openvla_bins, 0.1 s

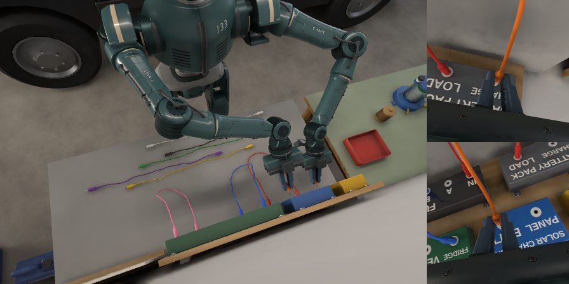R 242 142 763, 27 87 41, 95 -32 4, 12. L 403 150 920, 18 90 40, 95 -26 17, 11. Base. Camera 1760, 5 -39 -92

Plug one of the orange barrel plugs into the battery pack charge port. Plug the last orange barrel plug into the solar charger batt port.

129 131 127 128 128 128 0 129 131 127 128 128 128 0 128 128 128
